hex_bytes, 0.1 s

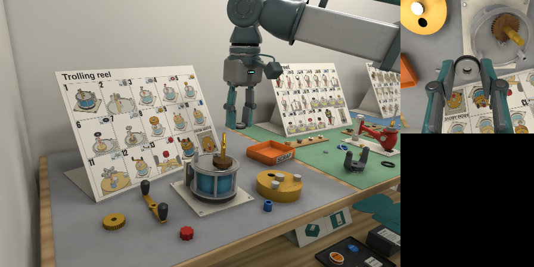R 92 163 582, 0 100 0, -87 0 -50, 33. Base. Camera 336, 1 32 95, 100 -3 0

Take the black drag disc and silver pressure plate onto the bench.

79E7418CB800800800C30800800800
